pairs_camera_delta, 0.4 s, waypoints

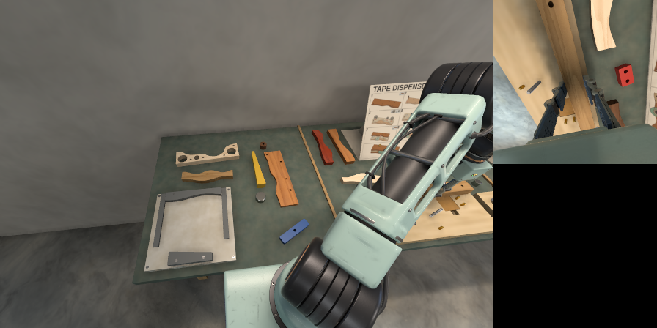R 633 88 725, 0 62 78, -11 -78 62, 40. Base. Camera 680, 0 -62 -78

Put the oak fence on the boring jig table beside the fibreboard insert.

position x=-1 y=+1 z=+1 rotation rx=-0.5 ry=+0.0 rz=+0.0 grip=+12 | base forward=+0 left=+0 turn_left=+0.0
